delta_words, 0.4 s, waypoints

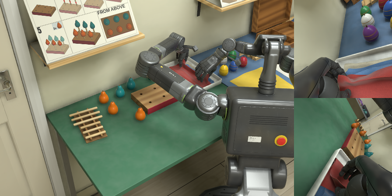R 307 1036 1471, -17 96 24, -82 0 -57, 27, tips 15 26 125, 21 67 126, 4 68 125, -12 68 122, -27 69 109. L 202 1037 1620, -4 100 2, -45 0 -90, 27, tips 15 -26 124, 21 -67 125, 4 -68 125, -13 -68 121, -27 -70 109. Base. Camera 1083, 0 62 78, 100 0 0

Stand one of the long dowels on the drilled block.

R right 7 up 7 away 5 open 1t500500500i500501500m500500500r500500500l500500500 L right 8 up 7 away 4 close 1t500500500i500500500m500500500r500500500l500500500
